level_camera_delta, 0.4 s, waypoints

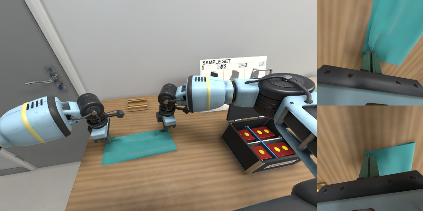R 35 460 352, -1 100 1, 24 1 -97, 2. L -230 461 289, 1 100 0, 24 0 -97, 2. Base. Head -11 41. Camera 481, 0 66 76, 100 0 0

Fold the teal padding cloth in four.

R500500499500500500522 L500500500500500500522 B500500500 E501500
